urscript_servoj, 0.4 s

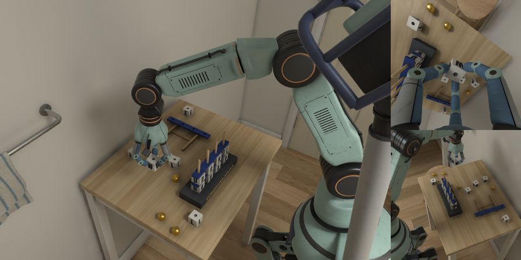R joints -19 17 86 -4 66 28, 478 163 177, 1 0 -100, 99 -12 1, 33, tips 0 -24 146, 22 11 146, -22 12 146. Torso joints 152. Base. Camera 101 727 880, 30 -69 -66, -91 -42 3
servoj([-0.3384, 0.2892, 1.5091, -0.0717, 1.1440, 0.4806])
rq_move(195)
set_thumb([0.000, -0.024, 0.146])
set_index([0.022, 0.011, 0.146])
set_middle([-0.022, 0.012, 0.146])
set_torso([0.152])
set_base([0.000, 0.000, 0.0000])

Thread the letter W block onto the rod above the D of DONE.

servoj([-0.3049, 0.0330, 1.7877, -0.0647, 1.1235, 0.4612])
rq_move(222)
set_thumb([0.000, -0.022, 0.146])
set_index([0.018, 0.011, 0.145])
set_middle([-0.019, 0.010, 0.145])
